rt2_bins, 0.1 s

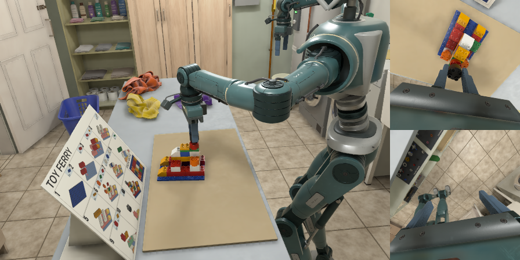R 346 -333 249, 0 0 -100, 0 -100 0, 110. L 387 437 145, 0 -1 -100, 69 -72 1, 31. Base. Camera -108 1189 644, 48 -74 -47, -85 -52 -5

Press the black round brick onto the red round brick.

0 128 128 128 128 128 128 0 128 128 124 128 123 128 209 128 128 128
